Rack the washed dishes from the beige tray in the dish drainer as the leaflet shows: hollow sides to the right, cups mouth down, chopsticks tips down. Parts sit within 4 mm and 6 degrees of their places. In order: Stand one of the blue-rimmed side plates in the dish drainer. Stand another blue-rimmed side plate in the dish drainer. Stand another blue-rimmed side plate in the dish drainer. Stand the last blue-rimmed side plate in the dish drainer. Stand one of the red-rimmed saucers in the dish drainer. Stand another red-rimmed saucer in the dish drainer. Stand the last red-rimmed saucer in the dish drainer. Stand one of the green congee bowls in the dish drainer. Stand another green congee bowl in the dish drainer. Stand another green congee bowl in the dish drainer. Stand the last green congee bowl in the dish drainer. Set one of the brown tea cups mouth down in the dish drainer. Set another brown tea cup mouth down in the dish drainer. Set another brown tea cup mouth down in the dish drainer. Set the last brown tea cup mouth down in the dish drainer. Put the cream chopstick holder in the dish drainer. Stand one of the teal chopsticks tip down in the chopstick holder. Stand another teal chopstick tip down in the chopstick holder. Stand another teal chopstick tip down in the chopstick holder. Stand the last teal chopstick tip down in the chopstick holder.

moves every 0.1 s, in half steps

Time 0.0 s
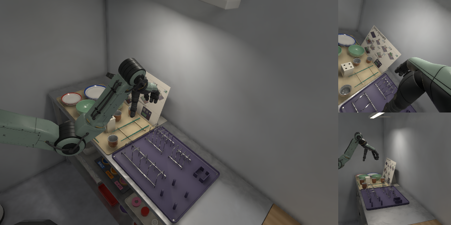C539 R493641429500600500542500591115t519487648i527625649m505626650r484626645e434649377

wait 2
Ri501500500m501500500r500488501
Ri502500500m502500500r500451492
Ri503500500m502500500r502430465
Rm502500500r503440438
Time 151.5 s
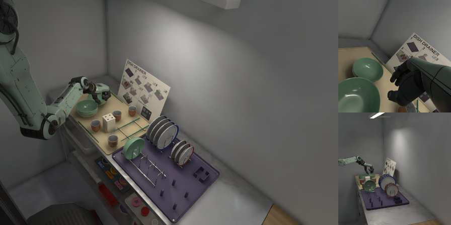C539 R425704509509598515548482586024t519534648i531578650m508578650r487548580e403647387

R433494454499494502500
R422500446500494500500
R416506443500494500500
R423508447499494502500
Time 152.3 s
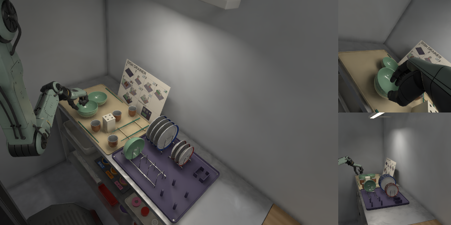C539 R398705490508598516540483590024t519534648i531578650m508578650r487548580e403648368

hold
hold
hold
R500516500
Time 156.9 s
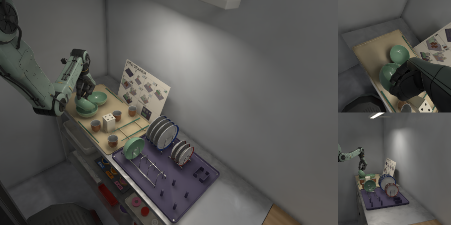C539 R400691496478584451534554577000t520548648i531566650m508567650r486552567e403640412

R509460500484508521500
R514458493499518522500
R518460484510524520500
R522464477518526519500
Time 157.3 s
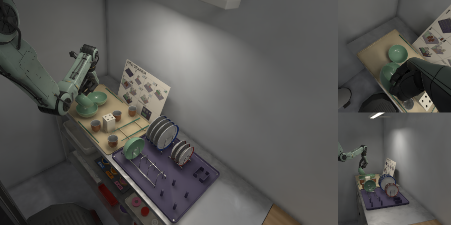C539 R402682494458580456535559573000t520548648i531566650m508567650r486552567e407639414

R527468471519528520500
R533470467519526520500
R538470460522526519500
R545470455522528519500
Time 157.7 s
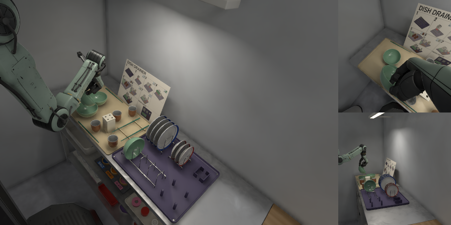C539 R409675487439577481543552574000t520547648i531567650m508566650r486552567e410644398

R551472447519528520500
R556472440519526520500
R558474437520526518500
R561476436520524518500
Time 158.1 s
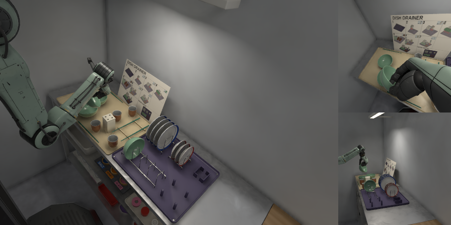C539 R421668475427568507551547572000t520547648i531567650m507566650r486552567e407648380

R561480436518522517500
R560482437515520516500t501514495i498490496
R560484437516520514500
R560486437514520513500
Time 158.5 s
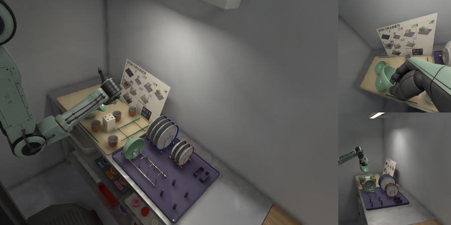C539 R435664462423557528558544569000t520547648i531567650m507566650r486552567e401648370

R558488437514518513500
R560490437514516513500
R563494436514516513500
R563496435512516512500
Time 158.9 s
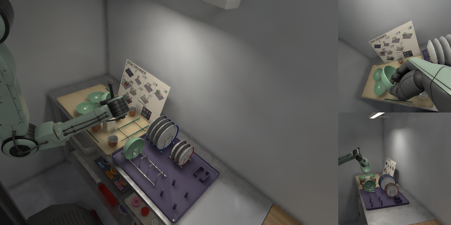C539 R449661448423545545563542565000t520547648i531567650m507565649r486552567e397648369

R567496432512516512500
R569498428514516513500
R572502425514516513500
R576506423514516513500
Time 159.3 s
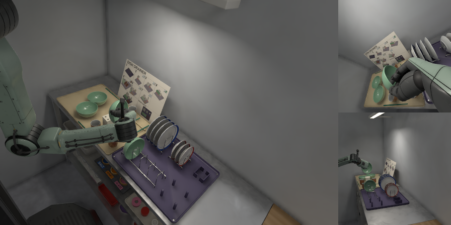C539 R464660432426532560568542561000t520547648i531567650m507565649r486552567e401648371

R576510423514516513500
R576518423514516513500
R575526425512516512500
R569532428512516512500
